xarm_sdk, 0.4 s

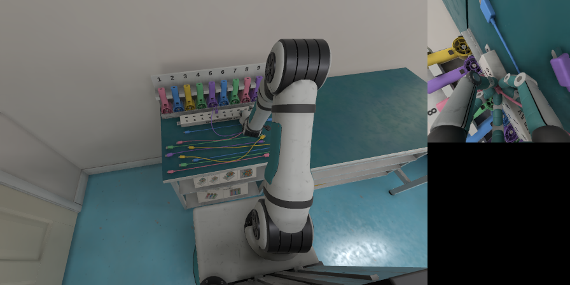R 646 -134 35, 80 -27 -54, 15 95 -26, 13, tips 0 -16 144, 13 -5 142, 11 8 141, -10 10 143, -14 -5 143. Base. Head -10 56. Camera 10 175 756, 55 -10 -83, -17 -99 0
arm.set_servo_cartesian([646.3, -134.4, 34.8, -154.1, 53.3, -167.7])
arm.set_gripper_position(70)
arm.move_thumb(0.0, -16.2, 143.6)
arm.move_index(13.1, -4.7, 142.4)
arm.move_middle(10.8, 8.0, 141.2)
arm.move_ring(-9.8, 9.9, 142.8)
arm.move_little(-13.8, -4.7, 142.8)
base.move(0.0, 0.0, 0.0)
head.move(-9.8, 55.8)

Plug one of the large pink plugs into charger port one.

arm.set_servo_cartesian([651.6, -136.9, 38.5, -154.1, 53.4, -167.9])
arm.set_gripper_position(0)
arm.move_thumb(0.0, -12.2, 141.5)
arm.move_index(8.1, -2.6, 139.2)
arm.move_middle(4.9, 6.6, 139.7)
arm.move_ring(-4.0, 4.2, 138.7)
arm.move_little(-7.4, -2.9, 139.7)
base.move(0.2, 0.1, 0.0)
